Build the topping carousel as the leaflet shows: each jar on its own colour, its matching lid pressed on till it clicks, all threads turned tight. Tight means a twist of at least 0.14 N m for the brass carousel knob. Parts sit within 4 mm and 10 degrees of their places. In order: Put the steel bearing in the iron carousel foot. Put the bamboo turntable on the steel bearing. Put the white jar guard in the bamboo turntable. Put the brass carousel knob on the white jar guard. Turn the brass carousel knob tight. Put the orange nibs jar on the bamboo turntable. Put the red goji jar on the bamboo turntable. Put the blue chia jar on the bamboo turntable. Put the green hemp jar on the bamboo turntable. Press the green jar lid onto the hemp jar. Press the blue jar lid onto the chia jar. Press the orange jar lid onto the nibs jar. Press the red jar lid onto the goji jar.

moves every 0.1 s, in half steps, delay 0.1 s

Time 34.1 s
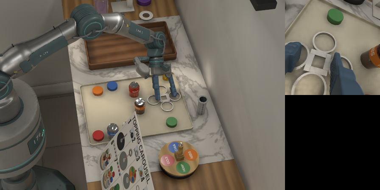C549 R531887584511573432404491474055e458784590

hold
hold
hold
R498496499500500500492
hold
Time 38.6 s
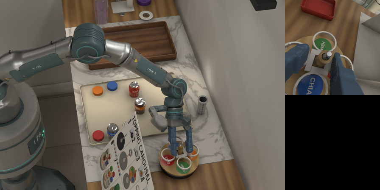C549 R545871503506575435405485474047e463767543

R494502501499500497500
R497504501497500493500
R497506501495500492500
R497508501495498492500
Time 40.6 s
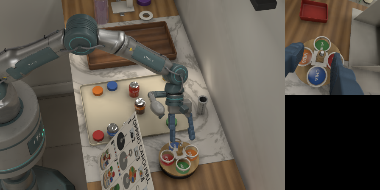C549 R543856511501583444400497494056e458759544

R496514611557580480500
R497514616548584478500
R499512617538588477500
R501512615526588481500
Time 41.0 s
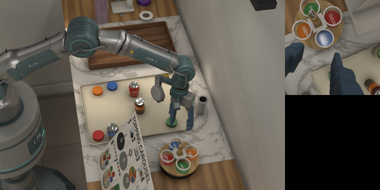C549 R543859535494599485414503551056e459759543

R500512612516588488500
R498512610509588492500
R497512609505588496500
R498512608501588498500
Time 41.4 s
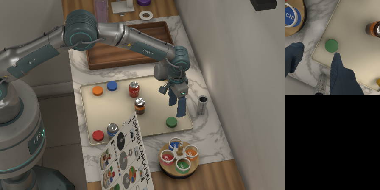C549 R544862562500600500473500596056e458758553

R498512607500588498500
R498510606502586498500
R498508606502586498500
R498510606501588497500
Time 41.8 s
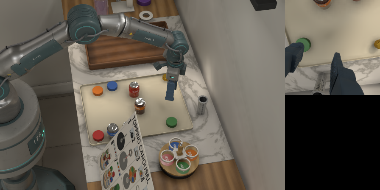C549 R544864583500600499530501595056e459763562

R498512605502588499486
R497510602502586499500
R498510592501578499500
R498512578501564498500
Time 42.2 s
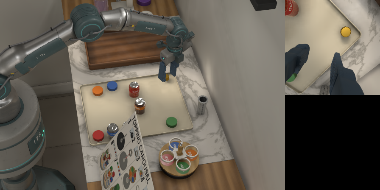C549 R544867607500600499582501557042e460772574

R497516552501546498500
R497518526501524498500
R498516506
hold
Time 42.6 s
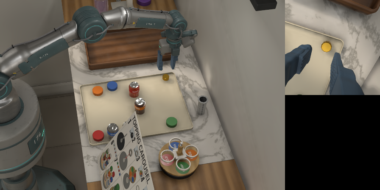C549 R544871619500600499597500524042e461781581

hold
R496496499
hold
R496504499
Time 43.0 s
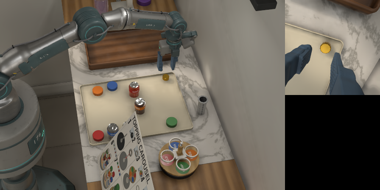C549 R544872620500600499597500524042e461781581

R495520497
R493534496
R494544499502500499500
R494546499
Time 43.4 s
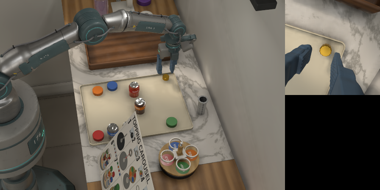C549 R543878619500600499597500524042e461783582

R495542497
R495532497
R494522499
R494512499
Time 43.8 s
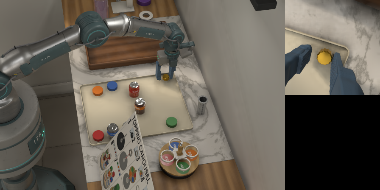C549 R543887619501600500597499524042e462787582

hold
hold
R497496497500500500460
R496496499500500500460
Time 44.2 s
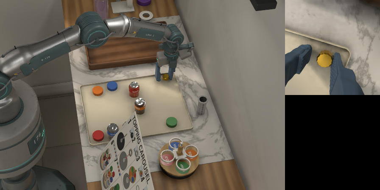C549 R543889619501600500597499524042e462787582

R498496500500500500460
hold
R497498497500500500471
hold
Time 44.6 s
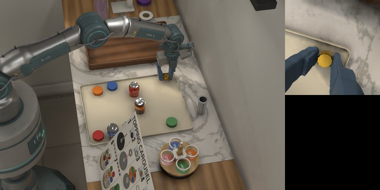C549 R543889619500600500597500524029e463787582

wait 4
R497476497
R497452497
R497420495500496500500
R497402487500488500500
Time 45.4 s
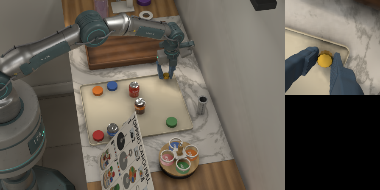C549 R542882619500600500597500525029e461782581

R498398467500468500500
R498412443499446502500
R499442420499422502500
R500470407499406502500
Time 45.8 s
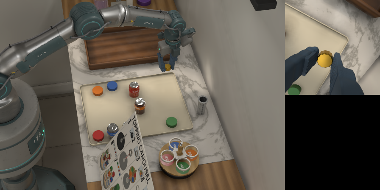C549 R543865612501600500588499547029e458771577

R498482400499400502500
R499482399499398501500
R499482401500398500500
R498482401500398500500
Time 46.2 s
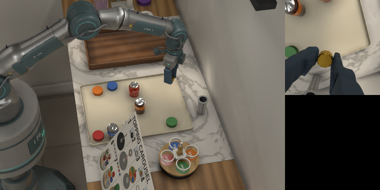C549 R543860591500600500534500594029e457762566

R497482399498398500500
R497482400498398502500
R497482401500398502500
R500482401500398500500
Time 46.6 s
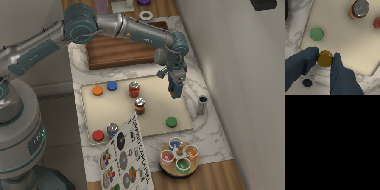C549 R543857570500600501458500591029e456757555

R498482400500398500500
R497482399499396501500
R499482400497396499500
R499482400497398499500
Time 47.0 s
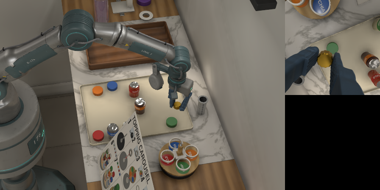C549 R544854548499600501406499535029e455754544

R498482399500398500500
R497482400500398500500
R498484401500400500500
R499484405498402499500
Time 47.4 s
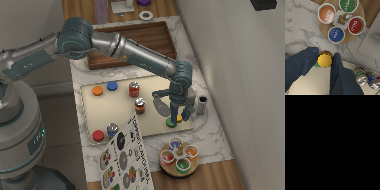C549 R544850523499600501413500451029e455754531

R498488418498414499500
R498494435499430499500
R496508461500456500500
R498516483500480500500
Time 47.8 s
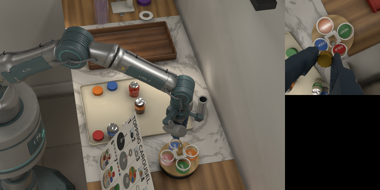C549 R544849508500600500452500412029e455756525

R498512496
hold
hold
hold
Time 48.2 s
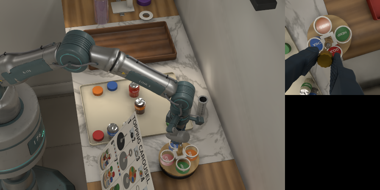C549 R544852505500600500460500409029e456757524

R507500497
R516504493
R516510493
R513512494
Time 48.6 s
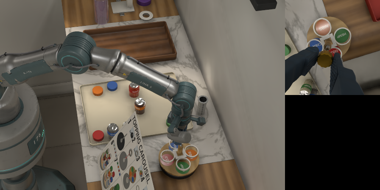C549 R546852505500600500459500409029e457760523

R505512498499500498500
R500512500
R496512502
R498510501
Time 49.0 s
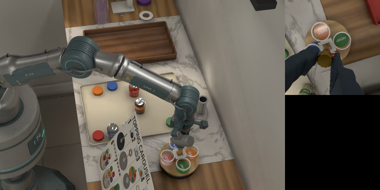C549 R548856504500600500459500409029e459763523

R498506501
hold
hold
R495500502500530500500
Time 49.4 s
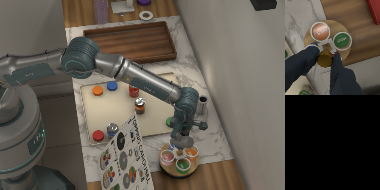C549 R548857504500600500459500409029e460764523

R491500504500562500500
R489498508500588500500
R488498511500606500500
R491498513500614500500
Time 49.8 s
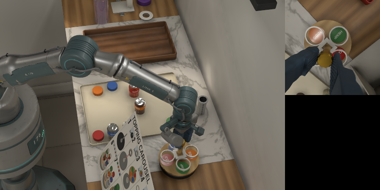C549 R547857505500600500414500450029e459762523

R494498515500616500500
R498498514501616498500
R499498514502616498500
R502498514502616498500
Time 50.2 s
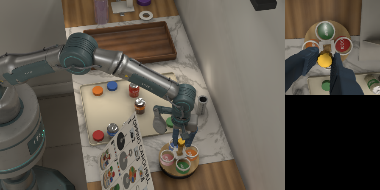C549 R546857508500600500403500524029e458761524

R505498513502616499500
R506498510500616500500
R510498507500616500500
R511498505501616498500
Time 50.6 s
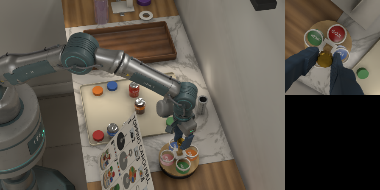C549 R548857511500600501457499590029e459762525

R510498501501616498500
R510498497500616498500
R510498495500618498500
R508498493499618498500
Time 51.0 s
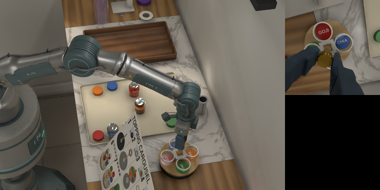C549 R551857511500600501542499591029e461764525

R506498491499616498500
R504498487499616499500
R502498487498616499500
R499498487500616500500
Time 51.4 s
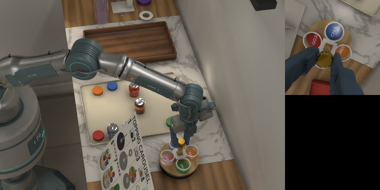C549 R553858508501600500597499525029e462767525

R496498487500616500500
R493498487498616498500
R490498488497616499500
R488498491500616500500
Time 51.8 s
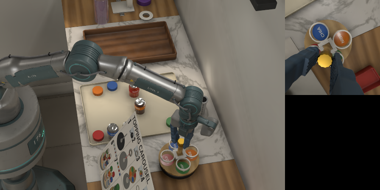C549 R553858505501600500581499441029e462768523

R485498492500612500500
R486496495500596500500
R488498497500574500510
R492498500500542500500
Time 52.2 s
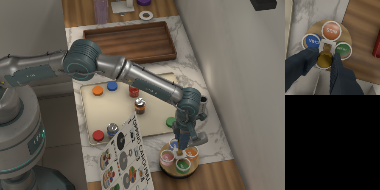C549 R550858504501600500516500401029e461766522

hold
hold
R498498502498496500500
R500496500498480500500
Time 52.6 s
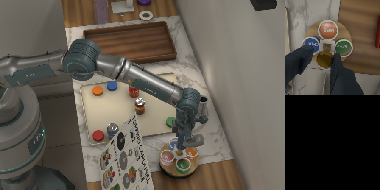C549 R550858504500600499505499400039e460765522

R504494498500458500500
R508496501500426500500
R511498504500398500500
R511498511500386500500
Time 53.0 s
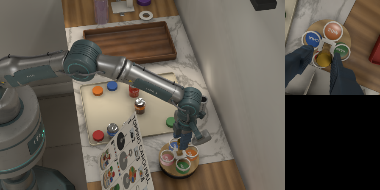C549 R552857504501600499555499416039e462767523

R508496513500384500500
R504496516500384500500
R500496516500384500500
R498498518500384500500
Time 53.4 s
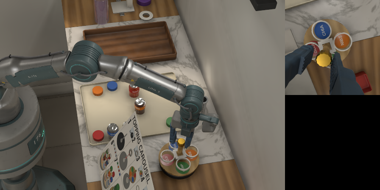C549 R554857507501600500598499478039e462768524

R496498517500384500500
R490496515500384500500
R486496514500384500500
R485498512500384500500
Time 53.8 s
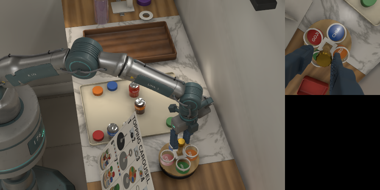C549 R553857510502600500579499562039e462767525

R483498509500384503500
R482496505501384502500
R481498501500384500500
R481498496500384500500
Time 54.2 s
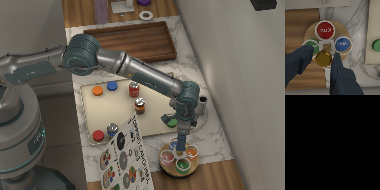C549 R550857512501600501502499600039e460763526

R480496494500384502500
R482496492499384502500
R486498489500384500500
R488498486500384500500
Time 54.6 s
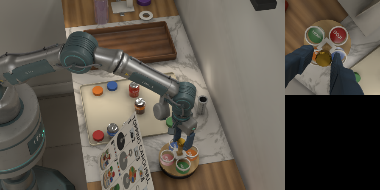C549 R546857510500600501424499565039e458761525

R492498484500384500500
R496496484500384500500
R500496484500384500500
R503498484498384500500
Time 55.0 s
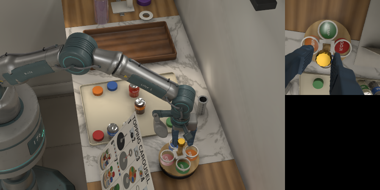C549 R546857507500600501402500483039e458760524

R506498487498386499500
R509498491500394500500
R508498494500410500462
R504498499500446500500
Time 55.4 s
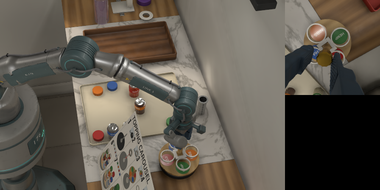C549 R548858504499600500446500416039e459763523

R498496501
hold
hold
hold
R495496502500530500500
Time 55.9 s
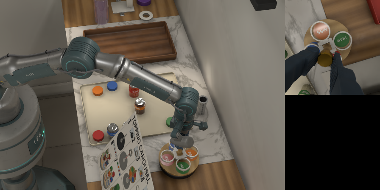C549 R548857504499600500460499409028e460764523

R491496504500562500500
R490496508500588500500
R490496510500606500500
R492496512501614499500
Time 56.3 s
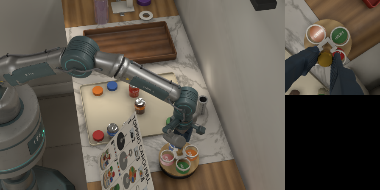C549 R547858505499600500420499441028e459762523

R495496513501616498500
R498496514500616500500
R501496512500616500500
R504496512500616498500
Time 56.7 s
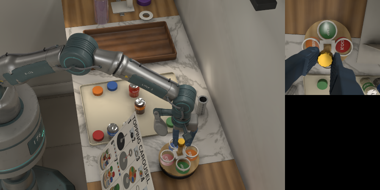C549 R546858508499600501401499513028e458761524

R506496511499616498500
R508496509500616500500
R509496506501616499500
R511496502499616497500
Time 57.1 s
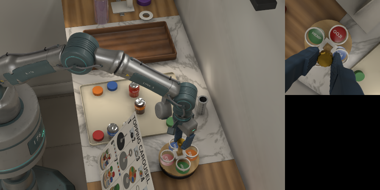C549 R548858510500600501447499585028e459762525

R511496500501616498500
R511496495500616498500
R509496493500616498500
R508496491499618498500
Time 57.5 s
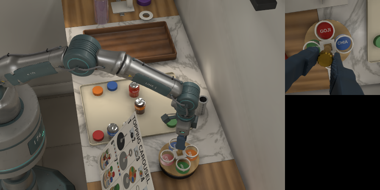C549 R551858511501600501542499591028e461765525

R507496489499616498500
R503496486499616499500
R500496486498616499500
R497496486498616499500
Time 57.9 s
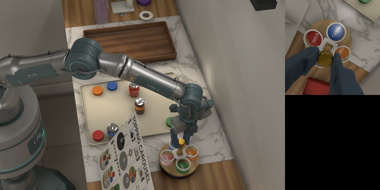C549 R553858509501600500594499535028e462767525

R494496485498616500500
R491496487498616500500
R488496489498616501500
R487496489498616501500
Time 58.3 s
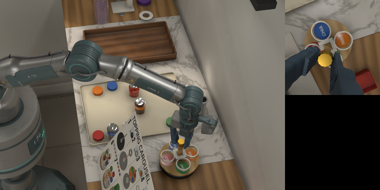C549 R553858505501600500581499441028e462767523

R485496492499612501500
R486496495498596499500
R488496497498574499510
R492496498500542502500
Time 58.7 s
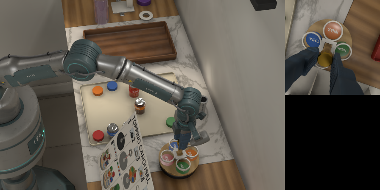C549 R550858504500600500523500403028e461766522

hold
R498498502498502500500
R498498502498496500500
R500498498500480500500
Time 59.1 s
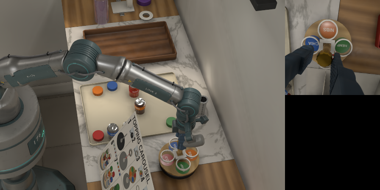C549 R550858504499600500504500400038e461766522

R504498496500458500500
R506498501500426500500
R509498506500398500500
R511496511500386500500
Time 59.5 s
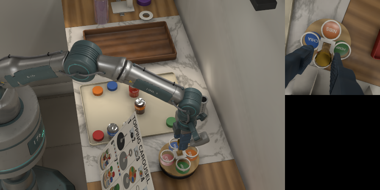C549 R551858503500600499545499411038e462768523

R508498513500384500500
R507496516500384500500
R503496517500384500500
R499498517500384500500
